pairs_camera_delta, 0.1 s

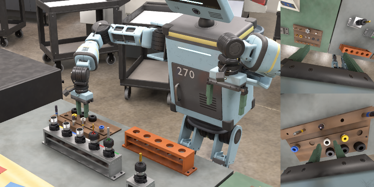R -282 98 2151, -1 91 40, -76 -27 59, 39. L 281 41 1458, 0 91 41, -76 -27 59, 110. Base. Camera 1021, 0 -92 -40

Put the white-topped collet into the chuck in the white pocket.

R: position x=+1 y=+9 z=+4 | L: position x=+0 y=+0 z=+0 | base forward=+0 left=+0 turn_left=+0.0
